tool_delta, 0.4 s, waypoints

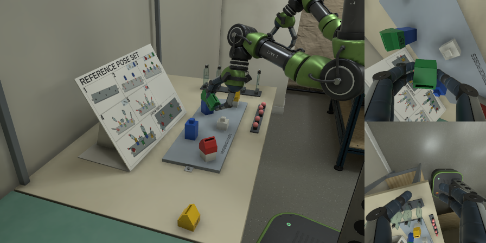R 465 369 1447, -2 99 -10, 87 -3 -48, 54, tips 0 -36 145, 12 35 146, -12 35 146. L 111 440 977, -46 84 27, 37 47 -80, 35, tips 0 26 145, 12 -26 146, -12 -26 146. Base. Camera 550, 0 47 88, 100 0 0

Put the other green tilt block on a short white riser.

R500500500500500500501t500500500i500501500m500501500 L518522494491508569485t500486496i500513496m500512497 B500500500
